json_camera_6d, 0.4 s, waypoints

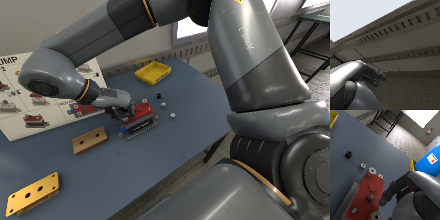R -141 18 429, 0 66 75, 92 -29 26, 16, tips 16 24 123, 26 69 125, 6 44 75, -13 40 67. L -620 295 103, -1 67 74, 97 17 -14, 96, tips 17 13 122, 29 -106 123, 6 -107 125, -18 -107 121. Base. Camera 1285, 0 -67 -74
{"right": {"position": [-0.141, 0.018, 0.429], "rotation": [-0.393, -0.688, 0.610, 0.920, -0.291, 0.263], "gripper": 0.016, "thumb": [0.016, 0.024, 0.123], "index": [0.026, 0.069, 0.125], "middle": [0.006, 0.044, 0.075], "ring": [-0.013, 0.040, 0.067]}, "left": {"position": [-0.620, 0.295, 0.103], "rotation": [0.225, -0.721, 0.655, 0.974, 0.174, -0.144], "gripper": 0.096, "thumb": [0.017, 0.013, 0.122], "index": [0.029, -0.106, 0.123], "middle": [0.006, -0.107, 0.125], "ring": [-0.018, -0.107, 0.121]}, "base": [0.000, 0.000, 0.000]}

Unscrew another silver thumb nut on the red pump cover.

{"right": {"position": [-0.145, 0.019, 0.428], "rotation": [0.525, -0.635, 0.567, 0.851, 0.391, -0.350], "gripper": 0.016, "thumb": [0.017, 0.024, 0.123], "index": [0.026, 0.070, 0.125], "middle": [0.006, 0.043, 0.074], "ring": [-0.013, 0.040, 0.067]}, "left": {"position": [-0.619, 0.294, 0.103], "rotation": [0.226, -0.720, 0.656, 0.974, 0.174, -0.144], "gripper": 0.096, "thumb": [0.017, 0.013, 0.122], "index": [0.029, -0.106, 0.123], "middle": [0.006, -0.107, 0.125], "ring": [-0.018, -0.107, 0.121]}, "base": [0.000, 0.000, 0.001]}
